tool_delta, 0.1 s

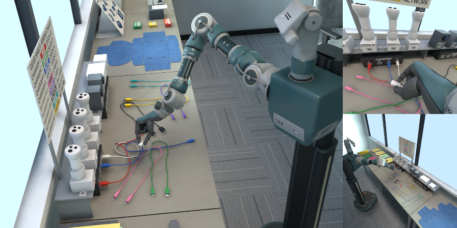R -173 1043 1322, -20 87 -45, -90 1 43, 3, tips 16 33 124, 16 58 126, 7 45 63, -10 43 56, -22 41 51. Base. Camera 1168, -3 57 82, 100 5 0

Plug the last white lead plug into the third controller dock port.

R510523500484501526497t500509497i501490496m500500501r500500500l500500500 B500500500
